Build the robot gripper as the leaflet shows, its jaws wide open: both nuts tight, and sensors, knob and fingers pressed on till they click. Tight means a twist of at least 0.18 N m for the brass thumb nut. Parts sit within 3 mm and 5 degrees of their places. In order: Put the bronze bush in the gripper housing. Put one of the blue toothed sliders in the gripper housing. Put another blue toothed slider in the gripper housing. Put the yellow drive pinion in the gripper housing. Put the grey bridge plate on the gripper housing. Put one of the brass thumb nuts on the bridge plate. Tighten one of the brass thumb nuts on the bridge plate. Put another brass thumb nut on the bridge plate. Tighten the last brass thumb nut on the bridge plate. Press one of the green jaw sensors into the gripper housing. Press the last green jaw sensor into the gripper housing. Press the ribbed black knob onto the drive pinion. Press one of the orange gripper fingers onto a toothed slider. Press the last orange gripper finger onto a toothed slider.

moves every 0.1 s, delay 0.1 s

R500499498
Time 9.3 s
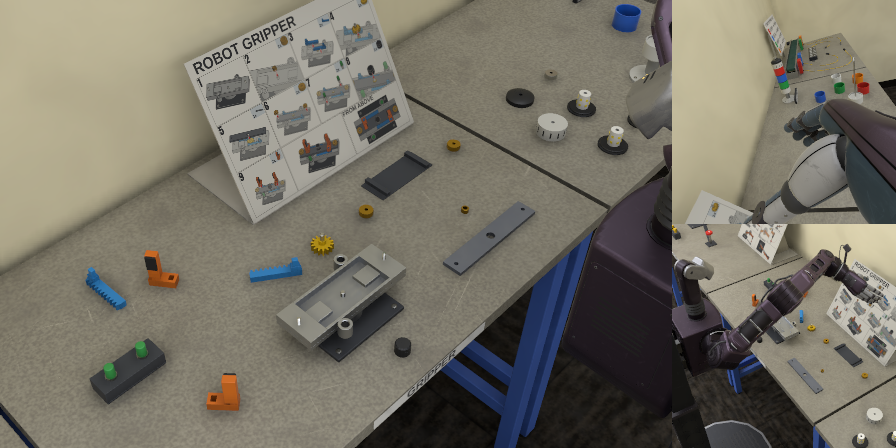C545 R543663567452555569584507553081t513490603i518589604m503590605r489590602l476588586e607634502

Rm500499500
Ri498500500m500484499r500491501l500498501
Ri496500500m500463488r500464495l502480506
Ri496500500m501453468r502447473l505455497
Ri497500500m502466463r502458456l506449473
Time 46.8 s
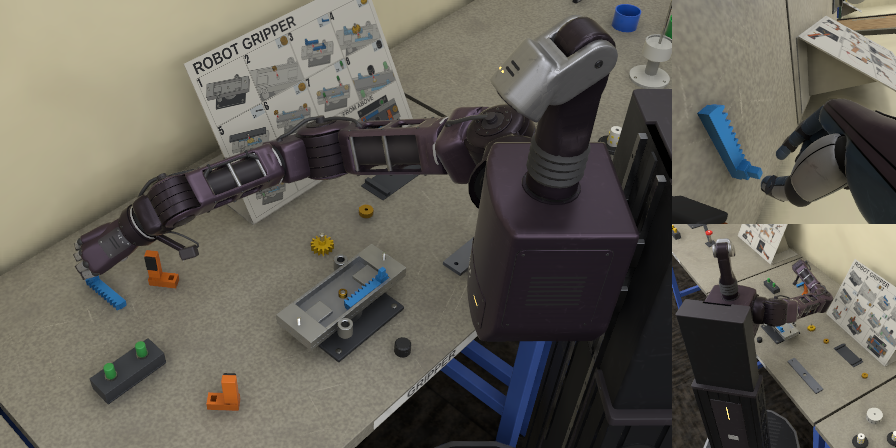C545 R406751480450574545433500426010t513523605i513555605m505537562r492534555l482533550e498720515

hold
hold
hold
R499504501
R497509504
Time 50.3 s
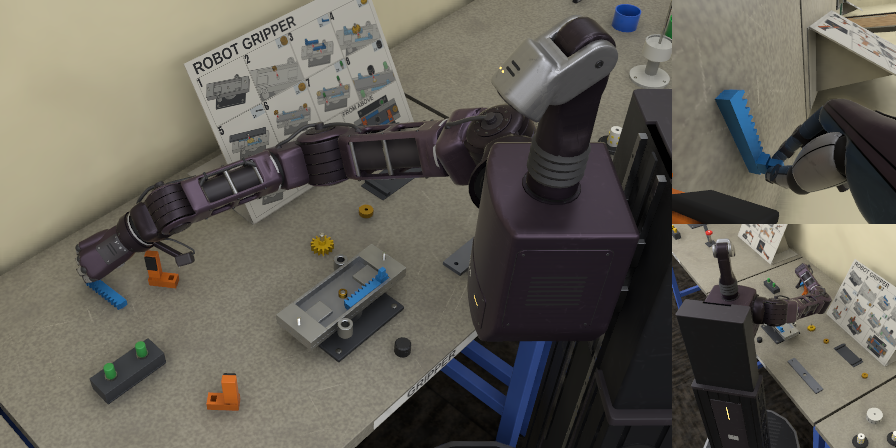C545 R403758483450574545433500426000t513532605i514548606m506537554r492534548l482534544e498722513

R501484499t502510496m500501499r500501499l500501499
R501469499
R502458499
R506449498500498500500
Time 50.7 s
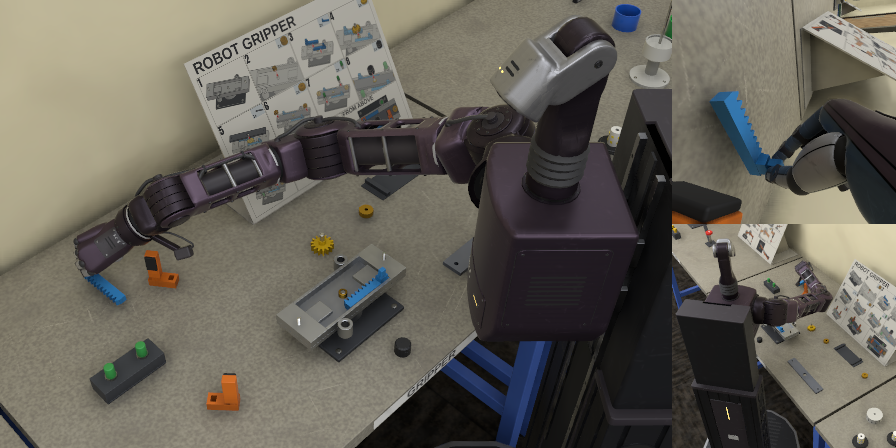C545 R403752483450574545433500426000t513532605i514548606m506538553r492535547l482535543e497719514

R514448496500494500500
R526460494500488500500
R536476493500482500500
R542491492500479499500
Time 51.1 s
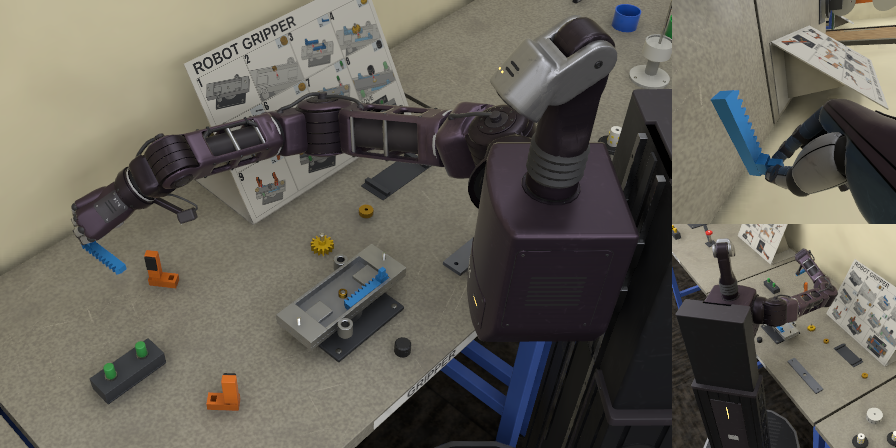C545 R408734482446574541439499421000t513532604i514548606m506538552r492535547l482535543e498711520

R543497491500479499500
R544500490500479499500
R543501490500479500500
R543500491500478500500
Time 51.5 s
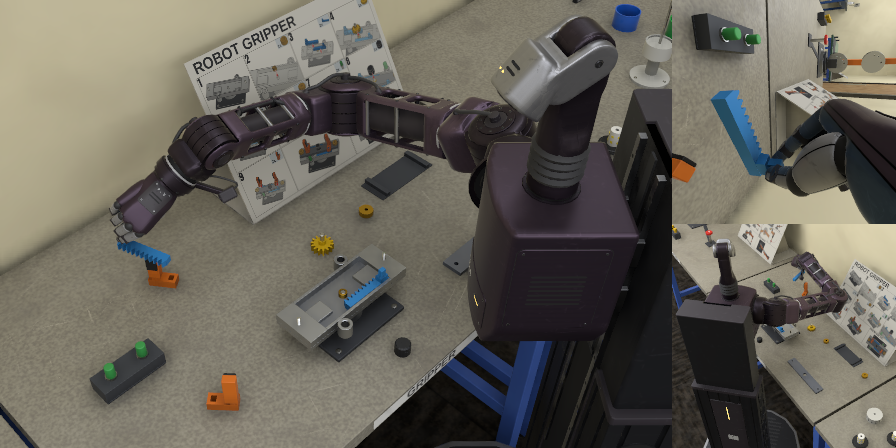C545 R426731478437574523466500406000t513532604i514548606m506538552r492535547l482535543e509710534

R543500491500478499500e523492522
R542500491500478499500e522491520
R542501491500479499500
R542501491499479500500
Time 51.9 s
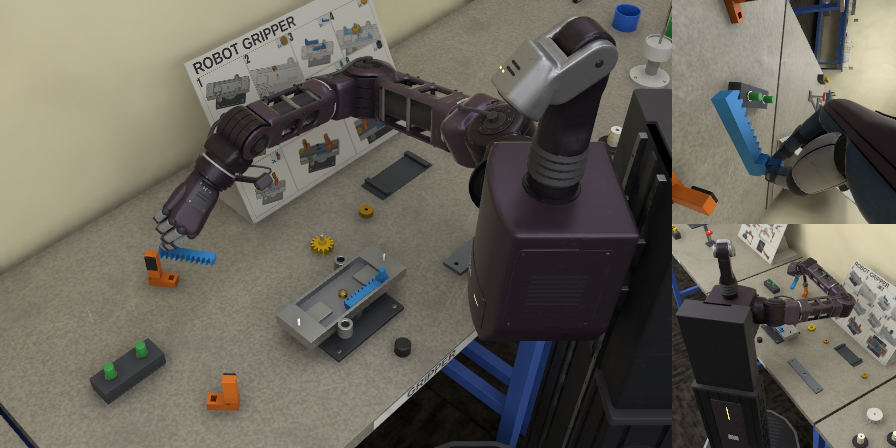C545 R442731474433574504494501400000t513532604i514548606m506538552r492535547l482535543e518707542

R542500490499478500500
R542500490500478499500
R542500490500478499500
R542501491500478499500
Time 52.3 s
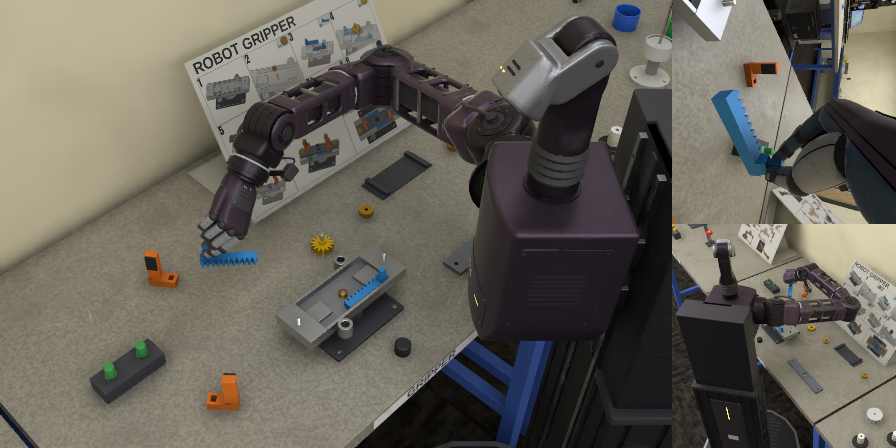C545 R458731470434574485523500403000t513532604i514548606m506538552r492535547l482535543e525706547

R541501491500479500500
R541500491500479500500
R541500490500479499500
R540501490500478499500
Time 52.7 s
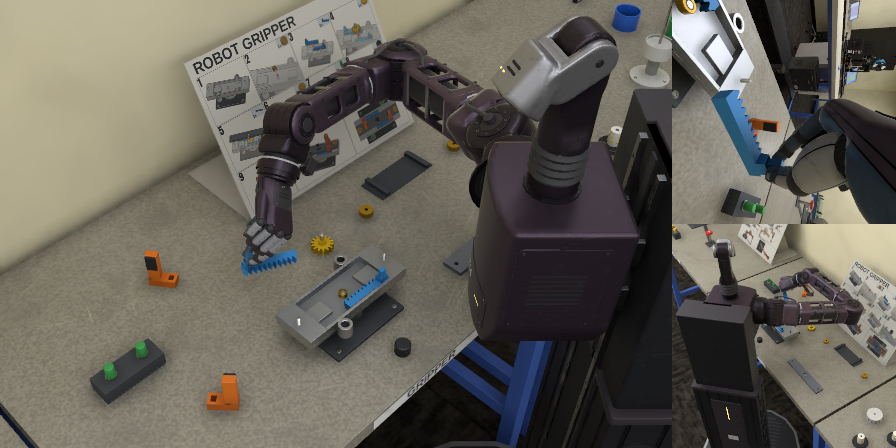C545 R474731467441574468549501413000t513532604i514548606m506538552r492535547l482535543e530705549

R538503490500479499500
R531514492499483499500
R521525494500489499500
R511529497500494500500e504506500
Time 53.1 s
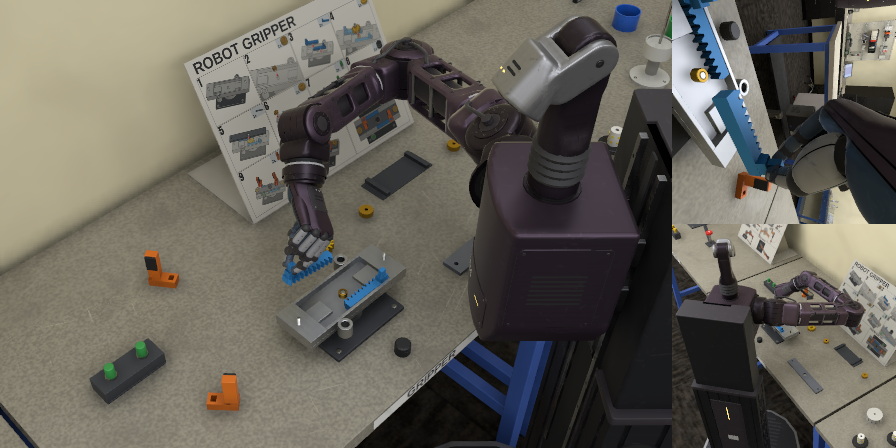C545 R487733463450574455568500426000t513532604i514548606m506538552r492535547l482535543e532706550

R504524498
R501514499t502509497i501489496r499501500
hold
hold
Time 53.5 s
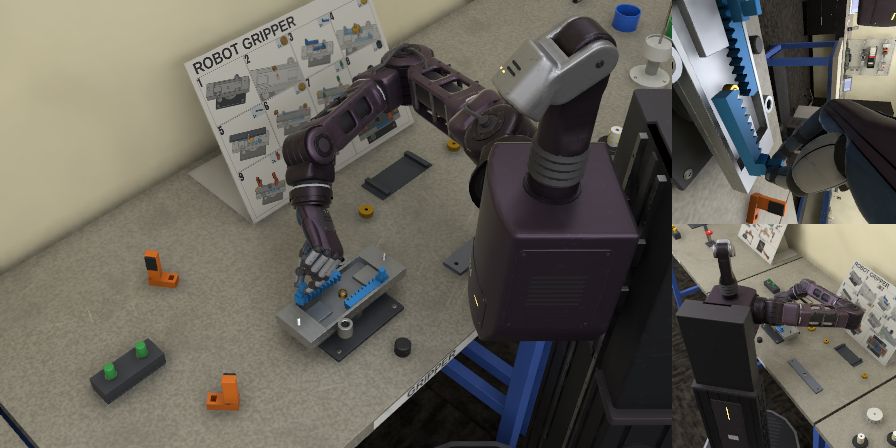C545 R490743463453574452571500430000t513532605i514548606m506538552r492536547l482535543e533708550

hold
R500500499500499497500
R500500499501497495500
R499501499501496493500
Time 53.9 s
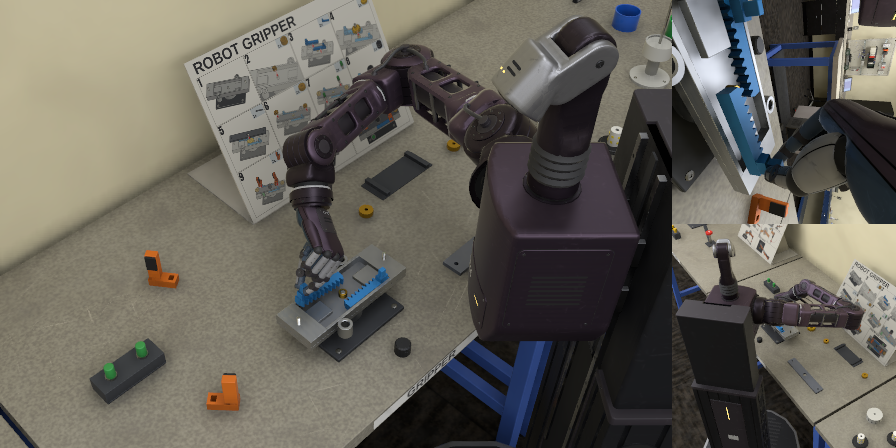C545 R490743463455575452572499431000t514532605i513548606m506538552r491536547l482535543e532709549

R499502500501496494500
R500504499501498495500
R500505499
R500504499
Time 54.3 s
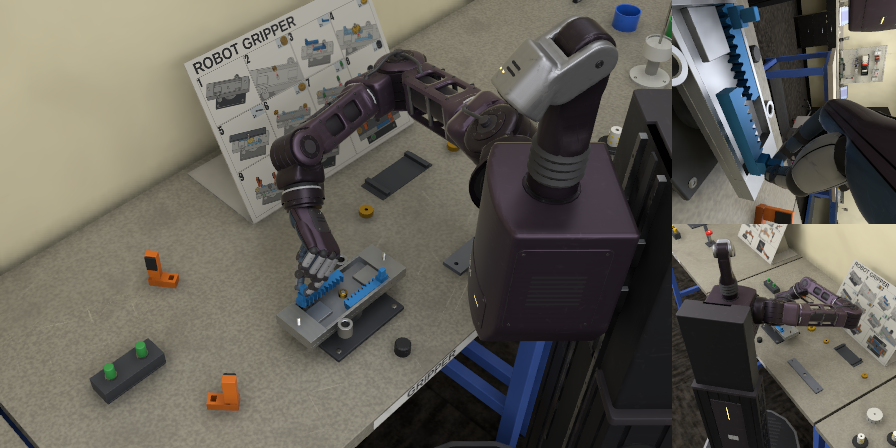C545 R490744463462578451575494434000t514532605i513548606m506538552r491536547l482535543e530710548

R499502500
R499502500
R499503499
R500505499
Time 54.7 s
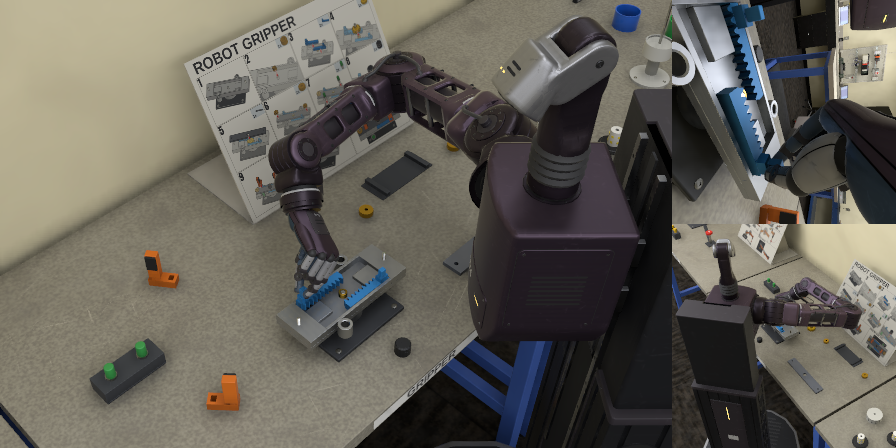C545 R489745463463579451574494433000t514532605i513548606m506538552r491536547l482535543e529711547

R500506499
hold
hold
hold
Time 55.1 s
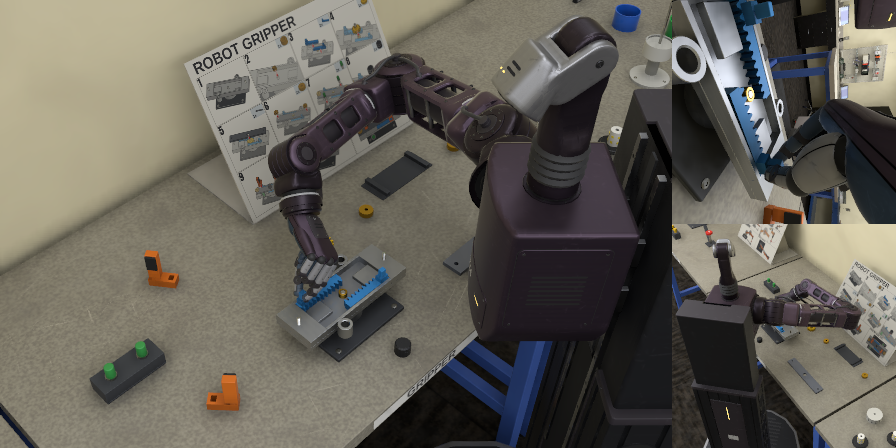C545 R489747463463579451574494433000t514532605i513548606m506538552r491536547l482535543e529711547

Rt500507498i501492497
Rt500502499i500497499
Rt500499500i500501500
Rt500497500i499503500
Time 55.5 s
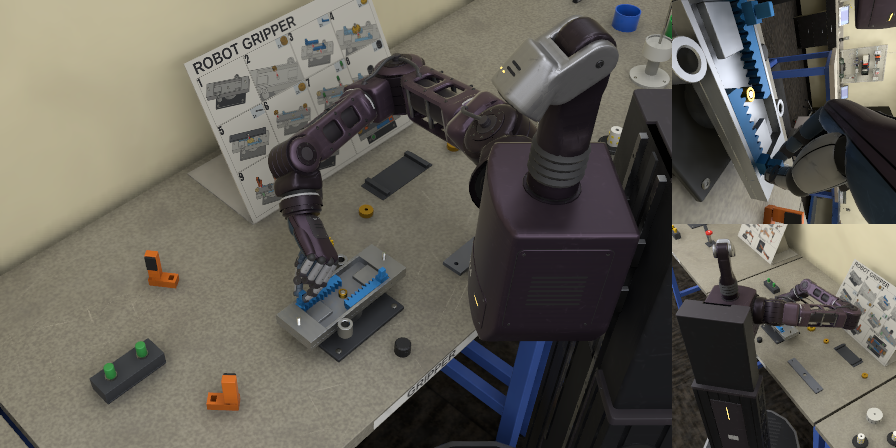C545 R489747463463579451574494433000t513531605i513548606m506538552r491536547l482535543e529711547

Rt500496500i499505500
Rt500494500i499506500m500499504r500498502l500499503
R500499499500499500500i500503500m500499503r500499503
Rt500498500m500499506r500498506l501498505
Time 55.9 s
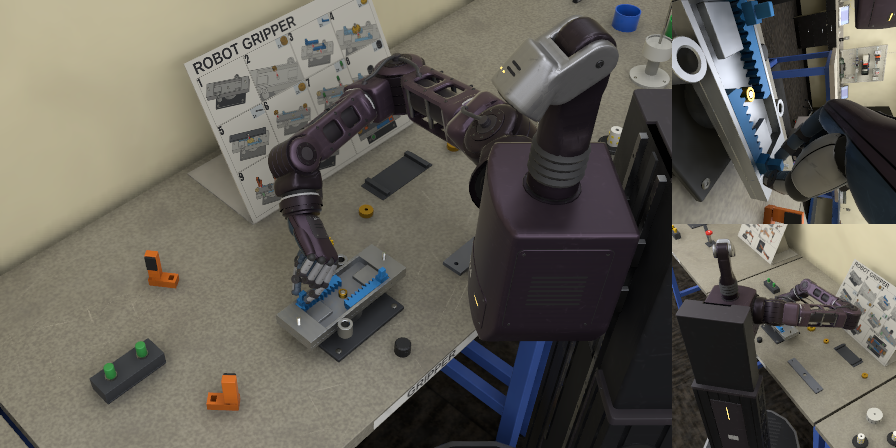C545 R489747463463579451574494433006t513527605i513553606m506538553r491536548l482535543e529711547

Rl500500503
Rr500500503l500500502
Rm499500502r500500502l500500501
hold
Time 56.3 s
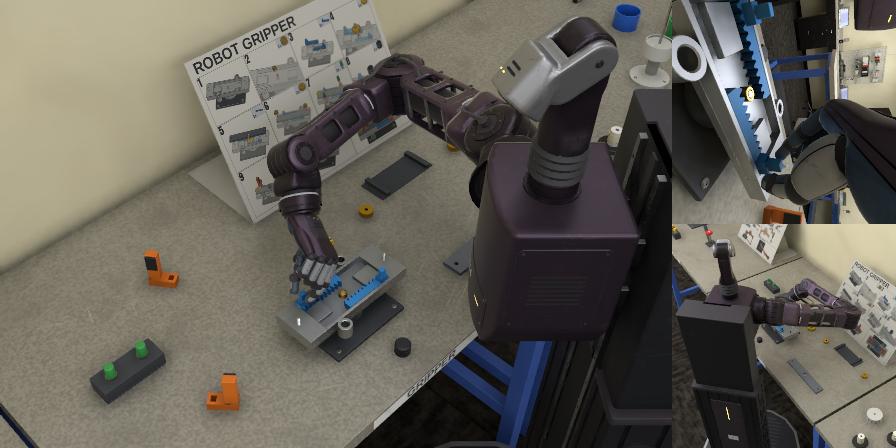C545 R489747463463579451575494434008t513525605i513554606m505536560r491534554l482533548e529711547

R501499499m500500502l500500501
R501495499m500500502r500500501
R501489499
R500483499m500500501l501500501
R500480498
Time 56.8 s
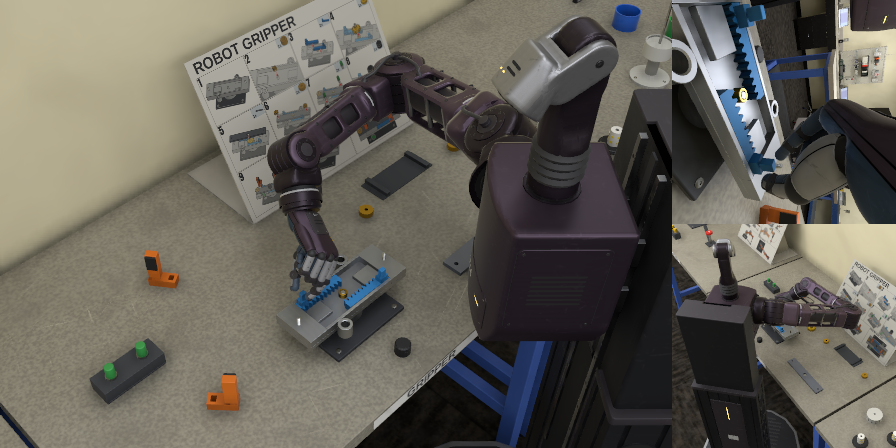C545 R489744463463579451575494434008t513525605i513554606m505536562r491534555l481534549e529711547

R500481499
R500485499l500499500
R500491499
hold
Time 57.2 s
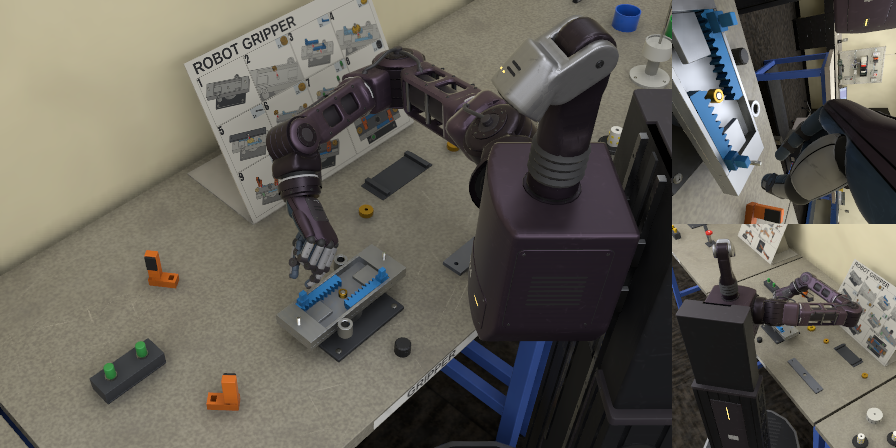C545 R489737463463579451575494434008t513525605i513554606m505536562r491534555l482533550e528708548

hold
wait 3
B500502495
B499506486
B498512475
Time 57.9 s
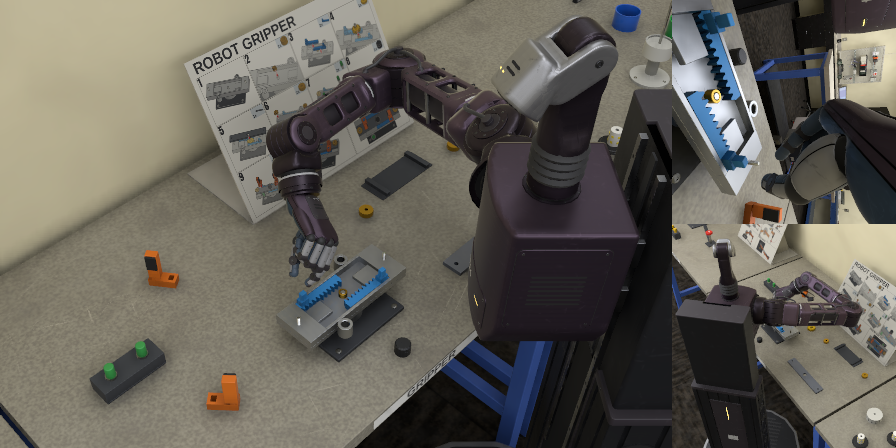C545 R489738463463579451574494433008t513525605i513554606m505536562r491534555l482533550e529708548

B497517465
B496521455
B496524447
B496528439
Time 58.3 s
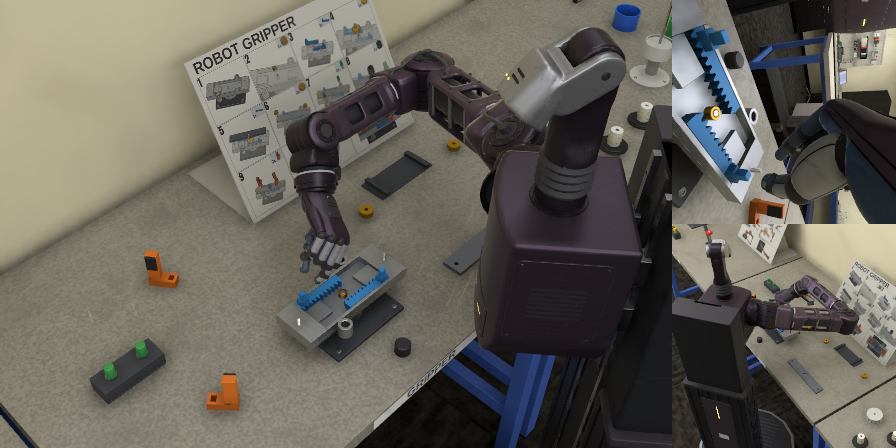C545 R495737466457579456565494424008t513525605i513554606m505536562r491534555l482533550e545708544

B496532431
B495534426
B495537421
B495538418
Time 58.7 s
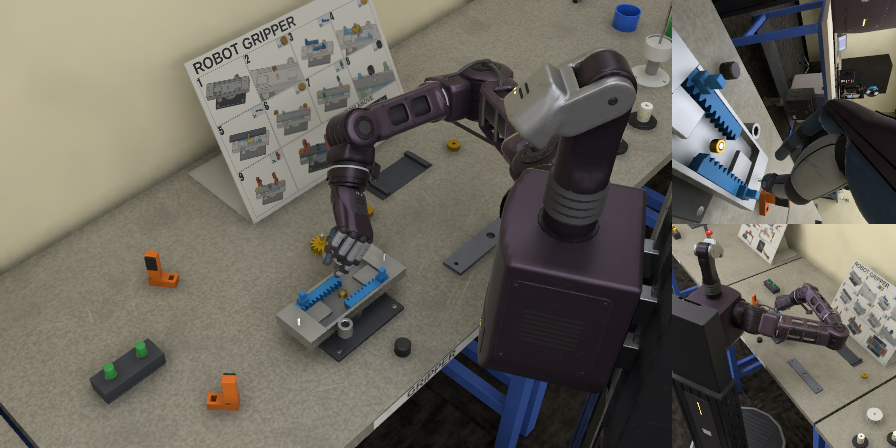C545 R504737469448579466548494412008t513525605i513554606m505536562r491534555l482533550e569708535

B495539417
B495539416
B495538417
B495538418
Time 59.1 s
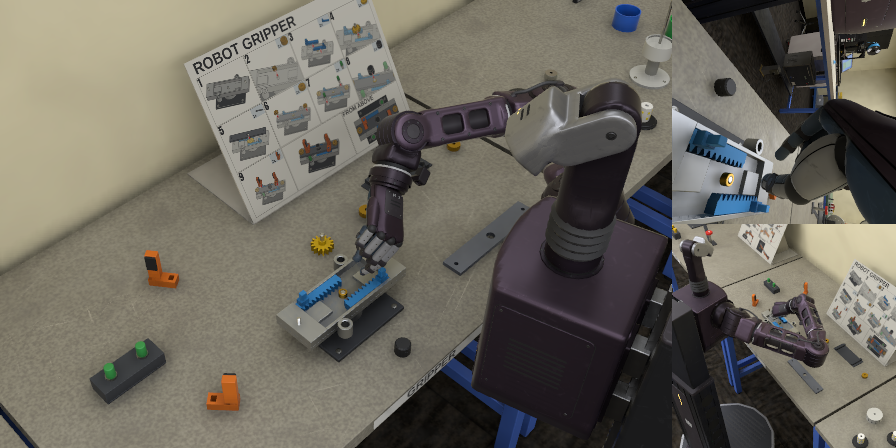C545 R513737470442579478528494404008t513525605i513554606m505536562r491534555l482533550e588708523

B495536423
B496533428
B496530434
B496527441
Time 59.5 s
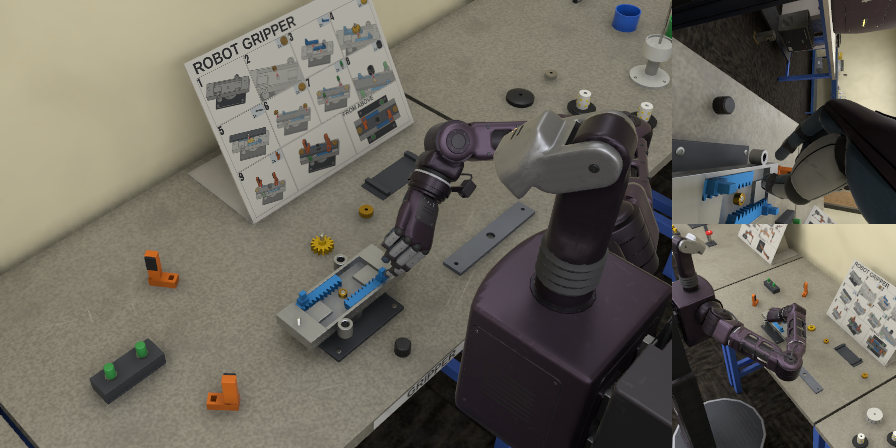C545 R523737468439579491506494400008t513525605i513554606m505536562r491534555l482533550e608708503

B496524449
B497519458
B498515467
B498510478
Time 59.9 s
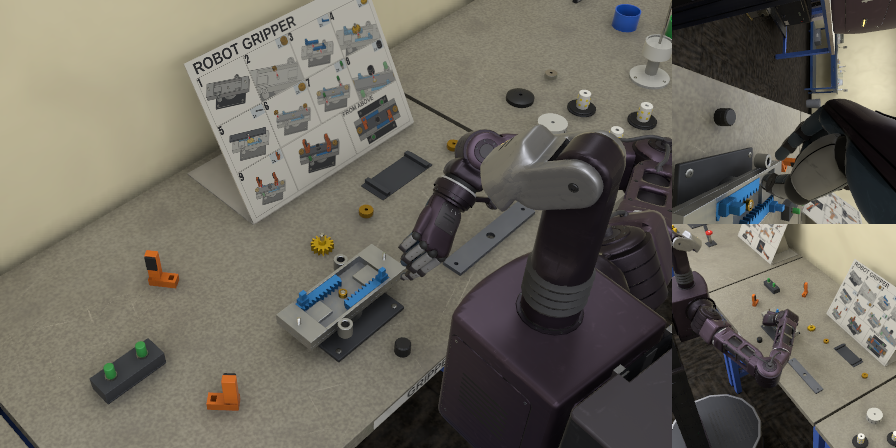C545 R529737467438579501491494401008t513525605i513554606m505536562r491534555l482533550e621708485

B499505489
hold
hold
hold
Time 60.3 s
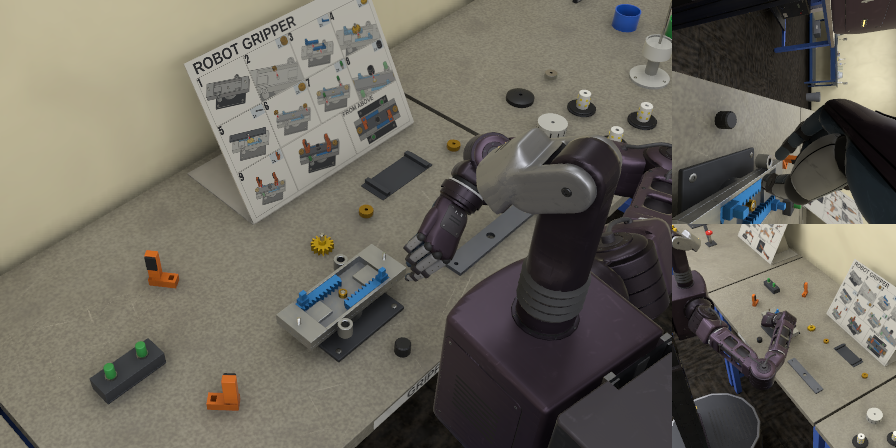C545 R530737467438579502489494401008t513525605i513554606m505536562r491534555l482533550e622708483

hold
R498500499
R494499505501503501500t500496500i500504500
R489499513501506501500
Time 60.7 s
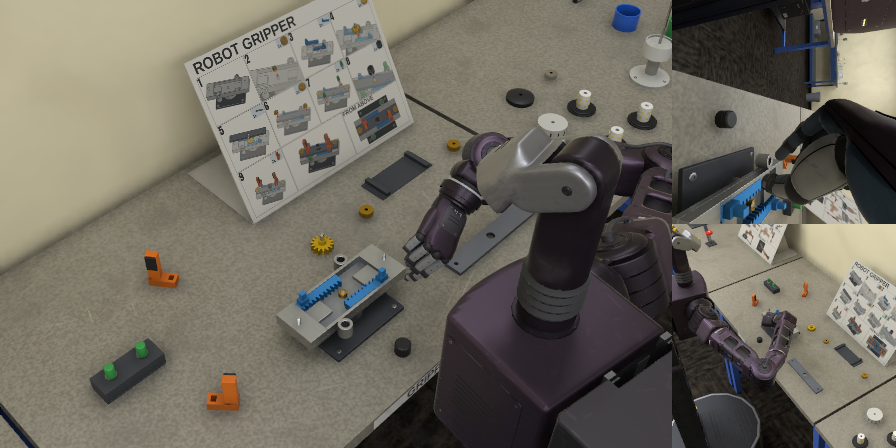C545 R530738467438579502489494401008t513525605i513554606m505536562r491534555l482533550e622708484

R480498523502510502500
R473498531502513503500
R467498537503515504500
R465499540504516504500
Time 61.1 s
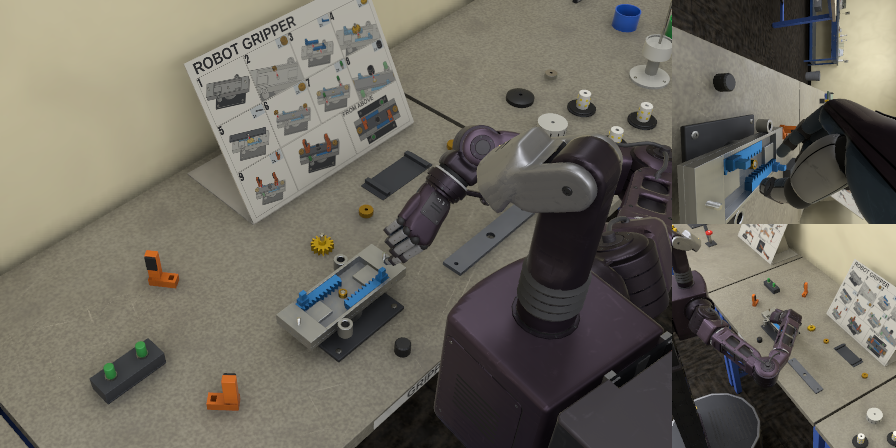C545 R520737479437576514473496404014t513521605i513558606m505536562r491534555l482533550e616711486

R464499540505517504500
R465500539505517503500e477502508
R469508535504515503500e479503506
R474516528503512503500
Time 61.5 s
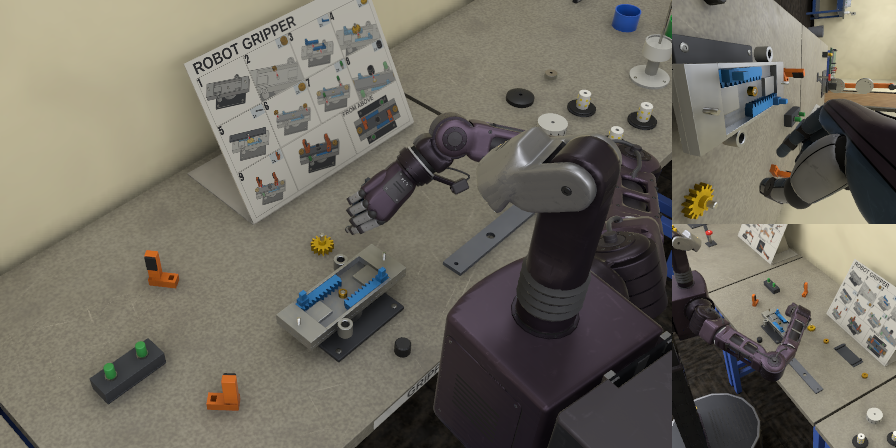C545 R507738495439572531454499411014t513521605i513558606m505536562r491534555l482533550e606712489

R483527518502508502500
R490532509
R496530503
R498522500501500500500
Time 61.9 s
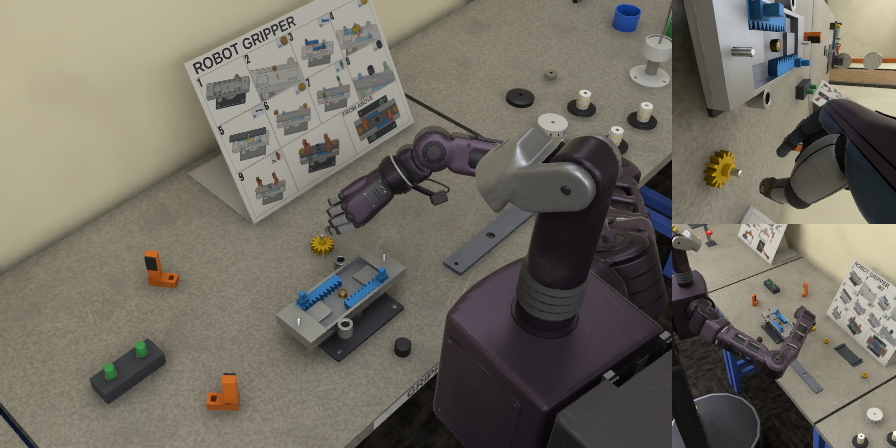C545 R502749500440571536448499415014t513521605i513558606m505536562r491534555l482533550e602718488

R499512499
hold
hold
hold
R497504501
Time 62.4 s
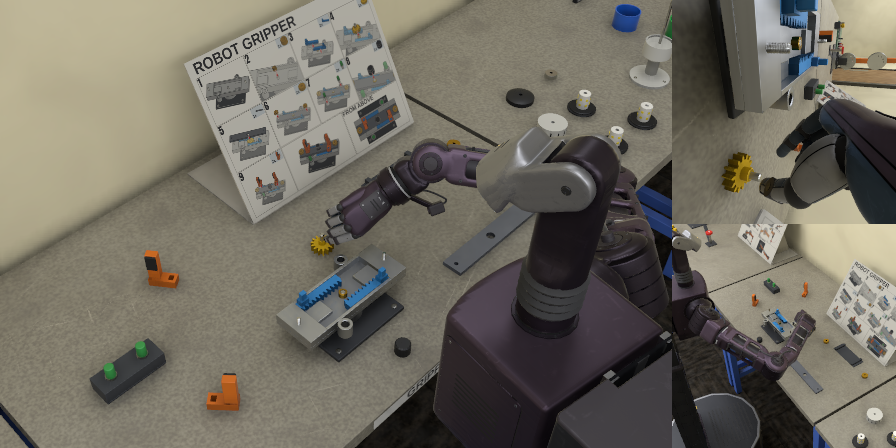C545 R502752500440571537448500415014t513521605i513558606m505536562r491534555l482533550e602719488

R494509503
R491513504
R490514504
R492512504
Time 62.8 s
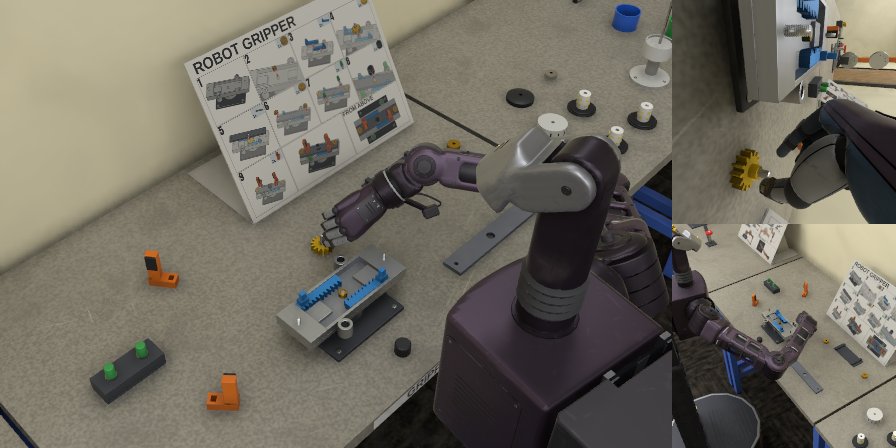C545 R499756502440571537448500415014t513521605i513558606m505536562r491534555l482533550e598722487

R493510503
R495507502
R495506501
hold
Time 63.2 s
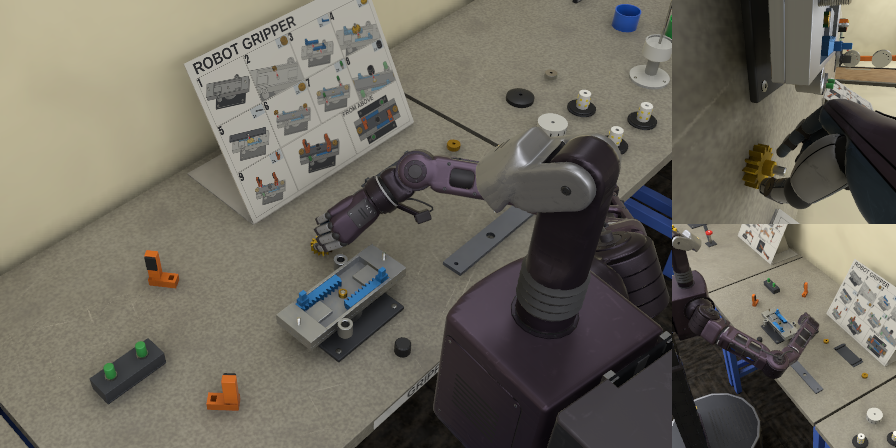C545 R496760504440571537448500415014t513521605i513558606m505536562r491534555l482533550e595724487

R499501500
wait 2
Rt500507500i500493500
R500499500
Rt499507500i500493500
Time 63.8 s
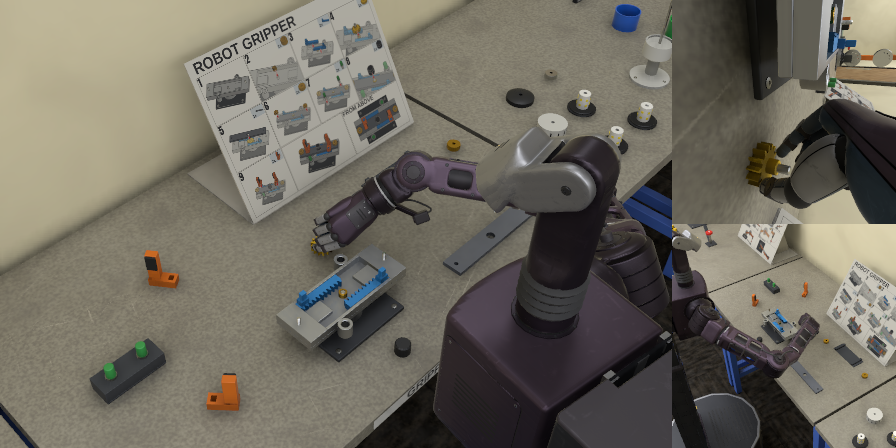C545 R496760504440571537448500415012t513522605i513557606m505536562r491534555l482533550e595724487

Rt500506500i501493500
Rt500502499
Rt501505498i501493497
Rt501510496i501489495m500500498r500500498l501501498
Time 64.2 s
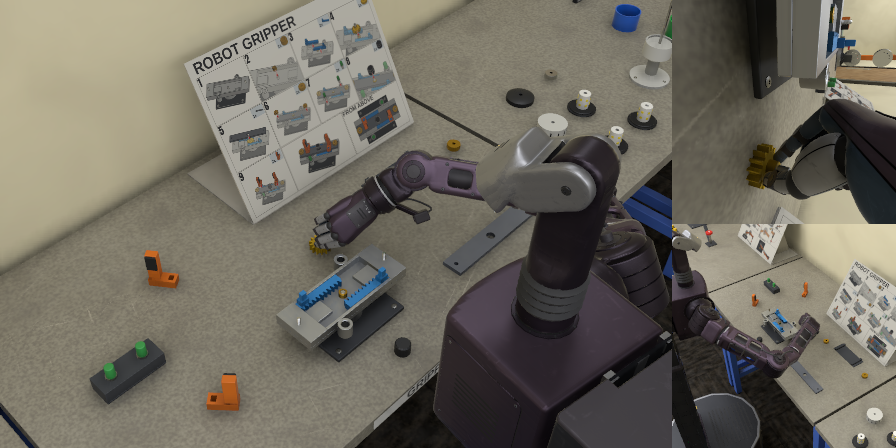C545 R496760504440571537448500415004t513527605i513550607m505536562r491534555l482533550e595724487

Rt501513496m500500497
Rr500500497l501500498
Rt501510497i502491497m500500497l500500498
Rt500506498i501494498r500500498l500500498
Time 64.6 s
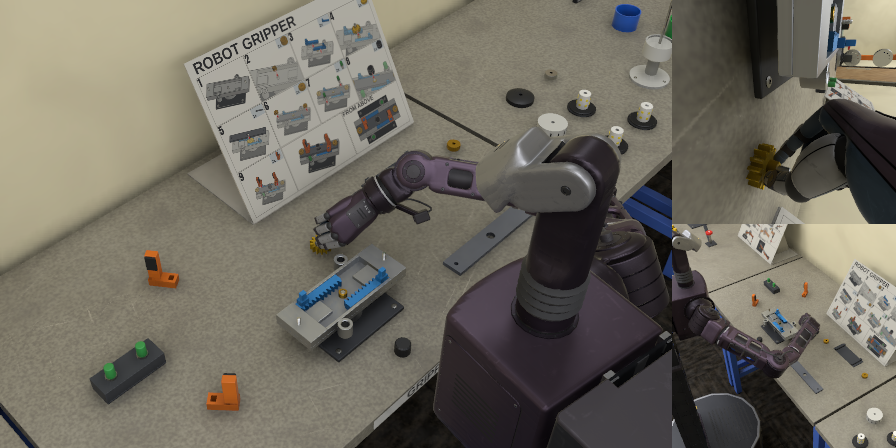C545 R496760504440571537448500415002t513528604i513550605m505537560r491534553l482533548e595724487

Rt500505499i501495499m500500497r500500498l500500498
Rr500501498l500501499
R500496499
R500490499
